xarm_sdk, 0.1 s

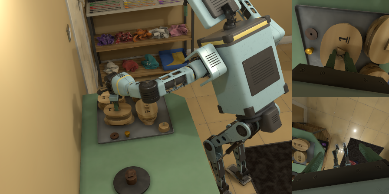R 513 -102 462, 0 0 -100, 0 -100 0, 110. L 405 622 118, 1 -1 -100, 78 -63 1, 25. Base. Camera -1004 1352 1395, 66 -44 -61, -60 -79 -8
right.set_servo_cartesian([513.4, -101.9, 462.2, -180.0, 0.0, 0.1])
right.set_gripper_position(850)
left.set_servo_cartesian([404.8, 622.3, 117.8, 179.4, 0.0, 51.1])
left.set_gripper_position(195)
base.move(0.0, 0.0, 0.0)

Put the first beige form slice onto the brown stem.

right.set_servo_cartesian([512.8, -101.9, 462.4, -180.0, 0.0, 0.1])
left.set_servo_cartesian([368.1, 646.5, 148.8, 179.4, 0.0, 45.1])
left.set_gripper_position(0)
